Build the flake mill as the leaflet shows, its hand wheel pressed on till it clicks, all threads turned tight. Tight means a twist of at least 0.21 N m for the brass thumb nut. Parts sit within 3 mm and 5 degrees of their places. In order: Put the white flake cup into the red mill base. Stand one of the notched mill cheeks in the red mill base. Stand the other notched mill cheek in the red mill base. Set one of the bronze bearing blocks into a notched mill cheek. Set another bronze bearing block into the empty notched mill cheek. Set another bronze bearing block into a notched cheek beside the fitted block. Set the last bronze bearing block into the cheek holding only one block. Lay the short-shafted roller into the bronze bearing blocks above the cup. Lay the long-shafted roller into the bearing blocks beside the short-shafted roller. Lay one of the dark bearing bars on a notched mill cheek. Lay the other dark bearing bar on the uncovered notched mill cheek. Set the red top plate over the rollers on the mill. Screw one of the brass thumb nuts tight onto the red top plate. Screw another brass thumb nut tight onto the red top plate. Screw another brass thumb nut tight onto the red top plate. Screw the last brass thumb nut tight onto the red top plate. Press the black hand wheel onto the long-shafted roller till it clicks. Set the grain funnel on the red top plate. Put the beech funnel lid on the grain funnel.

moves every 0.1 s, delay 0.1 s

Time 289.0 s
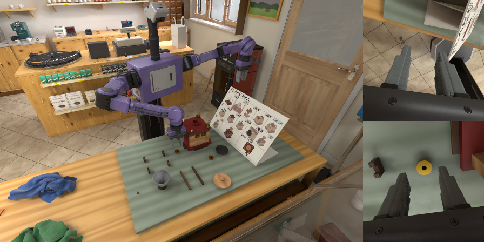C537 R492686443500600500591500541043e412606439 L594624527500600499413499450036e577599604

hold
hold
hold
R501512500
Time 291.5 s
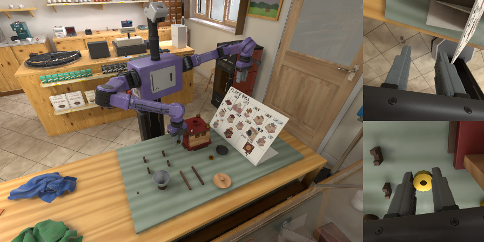C537 R494677443501600500583499555026e412603440 L594625527500600500413500450036e577600604

R530440515500477501500e525476508
R539450519500479500500e535479510
R545462522500482500500
R540479520500487500500
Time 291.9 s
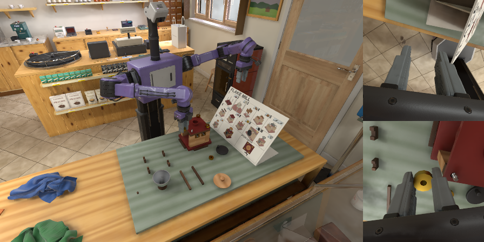C537 R503658448500600500567500574026e419594443 L594625527500600500413500450036e577600604

R530492515
R516501508
hold
hold
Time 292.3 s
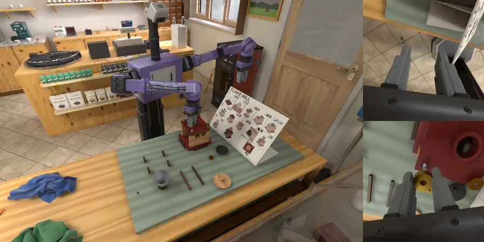C537 R513655452500600500560500580026e430591446 L595626528500600500413500450036e577600604

hold
hold
hold
R500507500
